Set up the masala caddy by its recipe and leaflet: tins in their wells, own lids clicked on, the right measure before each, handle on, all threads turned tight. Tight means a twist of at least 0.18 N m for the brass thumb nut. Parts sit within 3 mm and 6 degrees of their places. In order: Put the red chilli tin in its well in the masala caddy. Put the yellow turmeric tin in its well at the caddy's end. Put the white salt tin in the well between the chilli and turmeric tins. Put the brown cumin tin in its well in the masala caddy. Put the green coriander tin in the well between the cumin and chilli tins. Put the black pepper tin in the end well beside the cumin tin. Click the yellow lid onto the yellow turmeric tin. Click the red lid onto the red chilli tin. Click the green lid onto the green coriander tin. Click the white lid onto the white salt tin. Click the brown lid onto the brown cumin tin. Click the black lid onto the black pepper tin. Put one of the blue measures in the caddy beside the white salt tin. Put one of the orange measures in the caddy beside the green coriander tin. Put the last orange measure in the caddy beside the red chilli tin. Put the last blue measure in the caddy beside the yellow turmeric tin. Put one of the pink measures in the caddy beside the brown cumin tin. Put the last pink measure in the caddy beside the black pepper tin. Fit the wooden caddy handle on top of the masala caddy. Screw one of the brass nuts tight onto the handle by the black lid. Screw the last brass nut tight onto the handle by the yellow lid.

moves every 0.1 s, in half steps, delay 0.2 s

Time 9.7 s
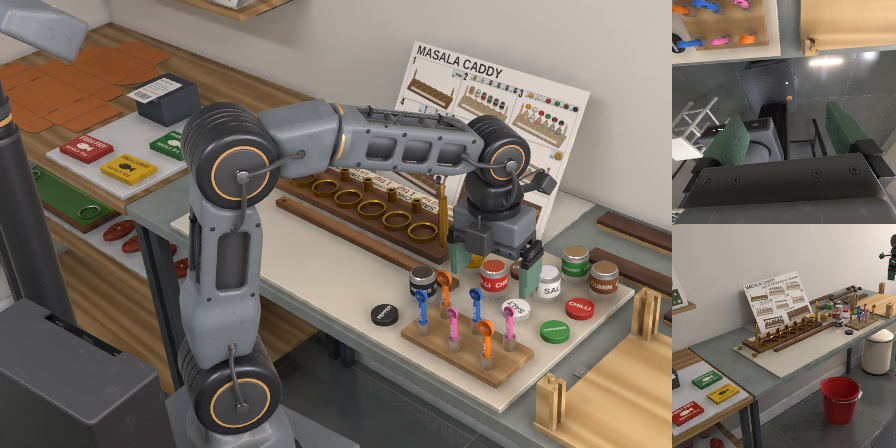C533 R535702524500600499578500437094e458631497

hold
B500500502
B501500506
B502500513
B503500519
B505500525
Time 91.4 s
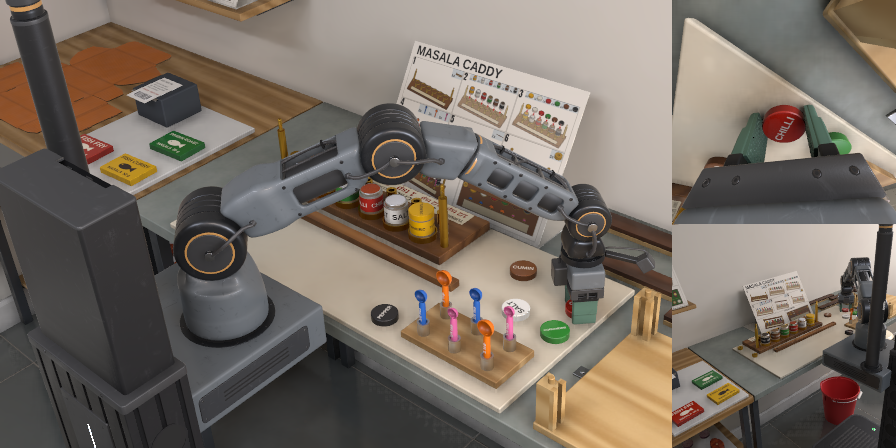C533 R578767584500600500500500400047e504677580

R499444502
R495420511
R485412526
R466432552500502500500
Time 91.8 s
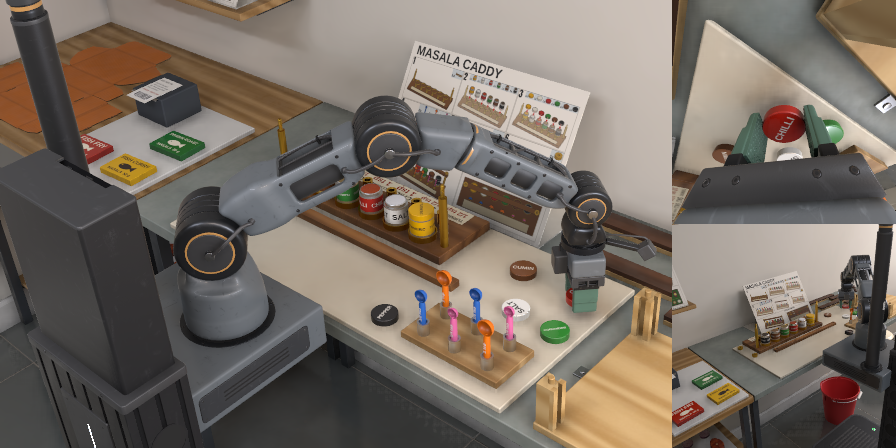C533 R578754585500600500500500400047e501671580

R453458575500504500500
R447482587502504501500
R444494590502504501500
R443498592502504501500
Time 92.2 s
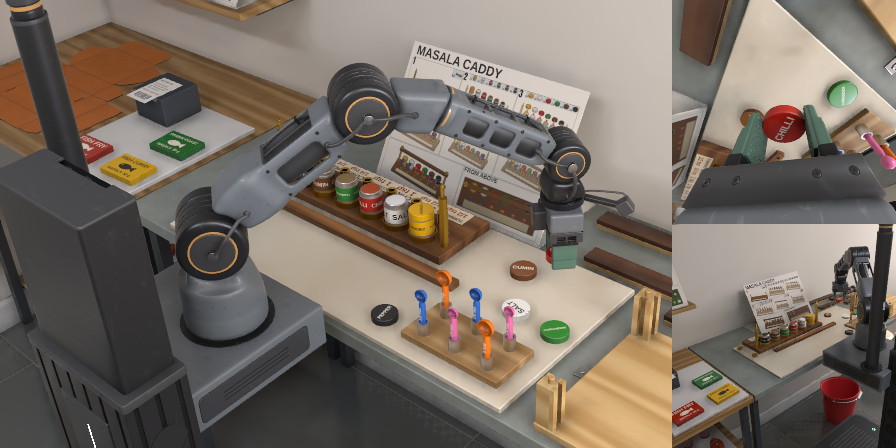C533 R567746602500600500497500400047e493660587

R444496590500504500500
R444496590500504500500
R444496590
R443498589502502501500
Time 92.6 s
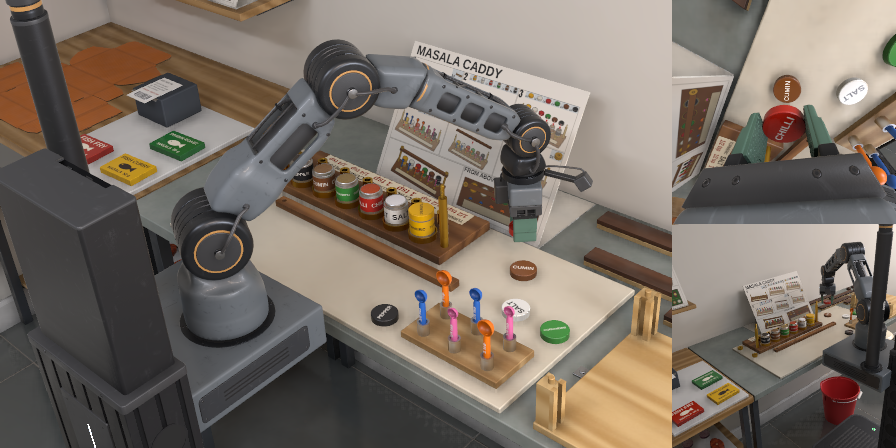C533 R556745620501600500494500400047e486654595

R443498589502504501500
R438498589
R436496585500504500500
R431496581
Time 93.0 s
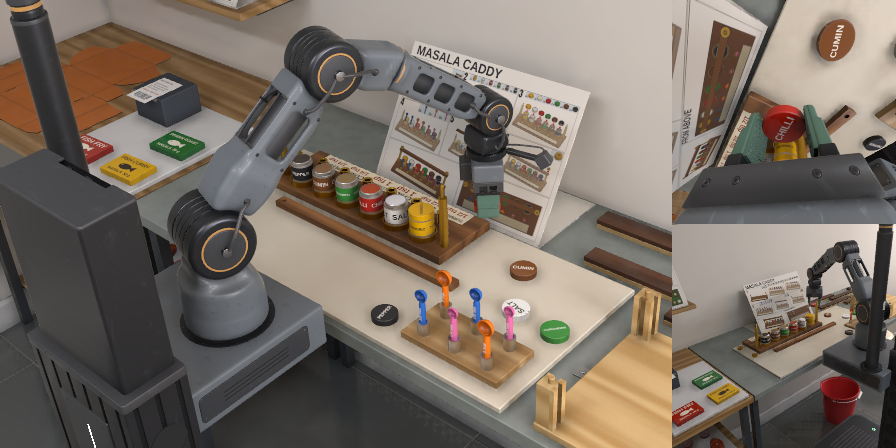C533 R541745642500600500492500400047e480652603

R426496575502504501500
R419498568501504503500
R413496559501504503500
R406496544502504501500
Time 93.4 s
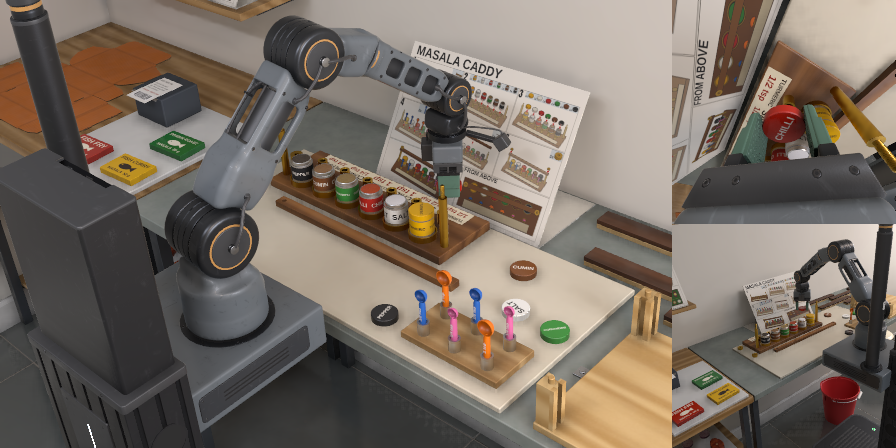C533 R527744656500600500489500401047e472649610

R399496530500504500500
R397498519500504500500
R403500513502504501500
R427508507
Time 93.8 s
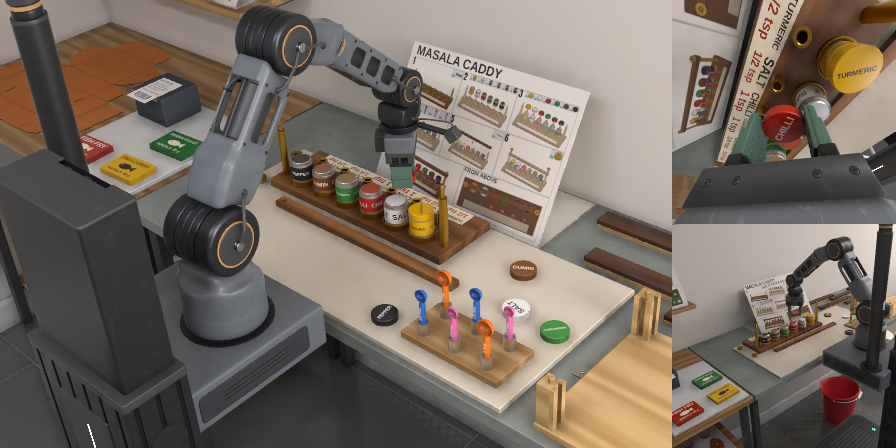C533 R502743664501600500485500401047e461644611

R456514504499502502500
R483512503
hold
R500500500
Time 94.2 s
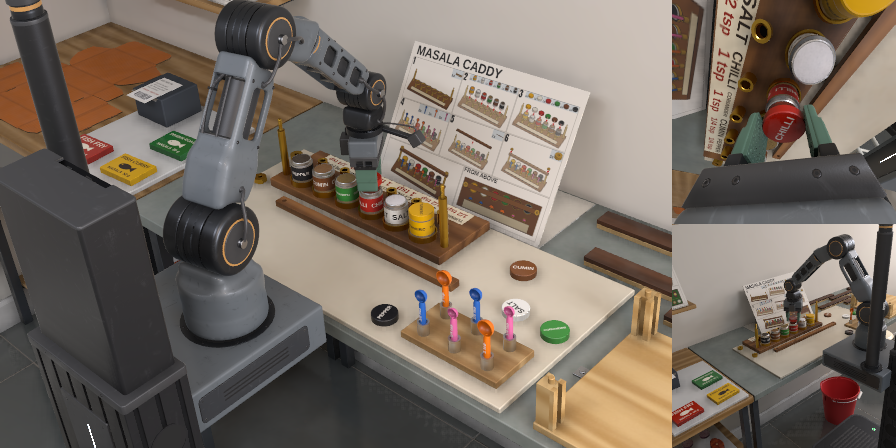C533 R494746665500600500484500401047e456642611

hold
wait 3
R503508499
R504518501
R503520502
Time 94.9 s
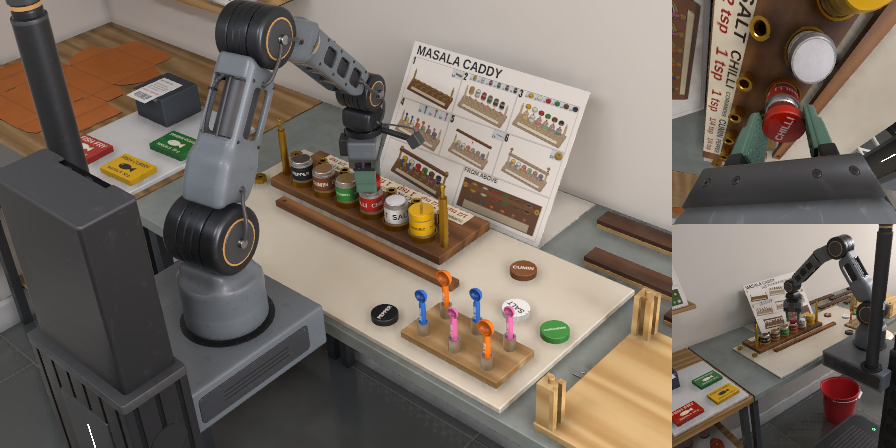C533 R494746665500600500484500401047e457643612

R502516501
hold
hold
hold
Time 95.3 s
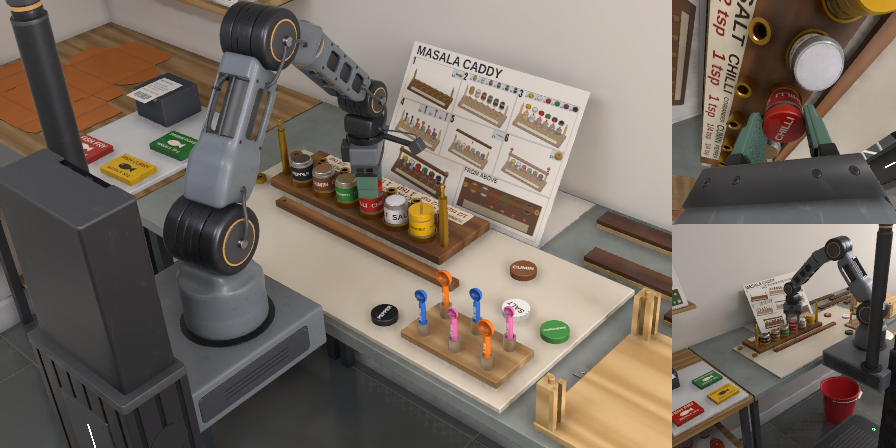C533 R494750665500600500484500401047e458644613

R500508500
R500514500
R498516499
R498520499
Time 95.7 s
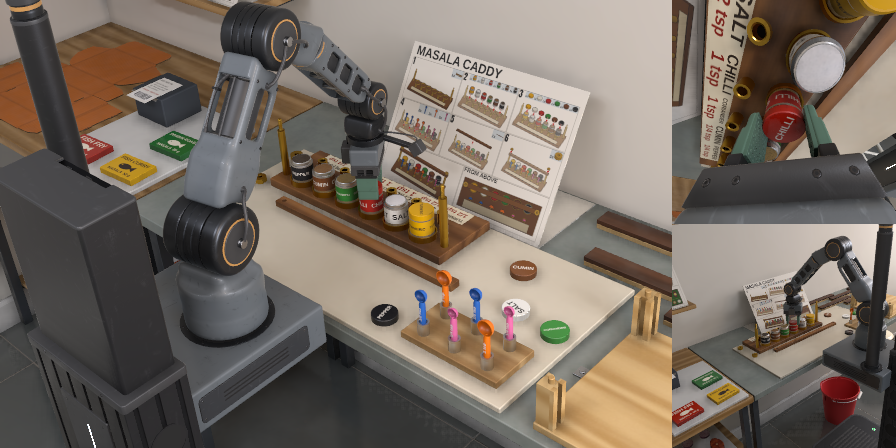C533 R494750665500600500484500401047e458644614

R498522499
R498520499
R498512499
R498502499
